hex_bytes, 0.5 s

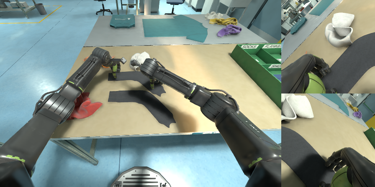R 89 506 494, 1 100 0, 59 -1 81, 39, tips 15 20 124, 21 74 125, 4 74 125, -12 75 121, -28 78 109. L -155 508 595, -1 100 1, -17 1 -99, 40, tips 15 -20 124, 21 -74 125, 4 -74 125, -12 -75 122, -28 -77 110. Base. Head 0 50. Camera 1334, 0 77 64, 100 0 0

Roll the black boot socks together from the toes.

8017FA8D980080080096080080080080080080080080080080080080080080080080180A8C6800800800956800800800800800800800800800800800800800800800800800800800800
